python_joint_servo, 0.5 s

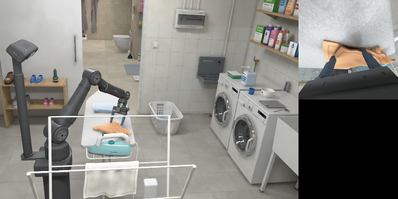R joints -43 49 71 -9 93 -14, 416 319 908, -29 -49 -82, 86 -51 0, 82. Camera 296 -1569 1928, 17 90 -39, 98 -16 7
arm.servo_j([-0.750, 0.857, 1.239, -0.163, 1.631, -0.245])
arm.gripper.move(0.082)

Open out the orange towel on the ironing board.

arm.servo_j([-0.750, 0.861, 1.241, -0.163, 1.626, -0.244])
arm.gripper.move(0.042)
